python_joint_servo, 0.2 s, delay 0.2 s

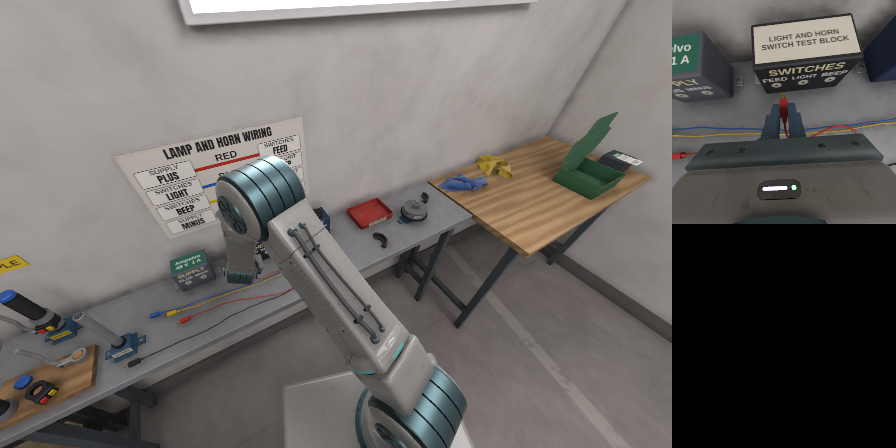R joints -37 45 2 113 46 -23 -28, 561 331 78, 63 17 -75, 28 -96 1, 11. Torso joints 564. Camera 3 135 779, 70 -14 -70, -20 -98 0
arm.servo_j([-0.647, 0.788, 0.043, 1.967, 0.806, -0.408, -0.483])
arm.gripper.move(0.011)
torso.move(0.564)

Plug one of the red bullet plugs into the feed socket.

arm.servo_j([-0.637, 0.876, 0.054, 1.878, 0.768, -0.405, -0.478])
arm.gripper.move(0.000)
